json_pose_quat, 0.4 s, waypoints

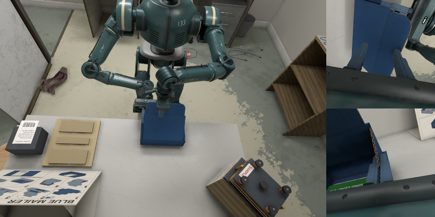R 513 -90 889, 100 -3 -5, -3 -100 -3, 2. L 506 -19 1008, 0 0 -100, -100 -1 0, 52. Base. Camera 921 -76 1687, -52 8 -85, 0 99 10
{"right": {"position": [0.513, -0.090, 0.889], "rotation": [0.002, -0.725, 0.022, -0.688], "gripper": 0.002}, "left": {"position": [0.506, -0.019, 1.008], "rotation": [0.000, 0.712, -0.702, 0.000], "gripper": 0.052}, "base": [0.000, 0.000, 0.000]}

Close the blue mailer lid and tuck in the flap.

{"right": {"position": [0.513, -0.090, 0.890], "rotation": [0.002, -0.723, 0.023, -0.690], "gripper": 0.000}, "left": {"position": [0.494, -0.021, 0.972], "rotation": [-0.049, 0.708, -0.703, 0.043]}}
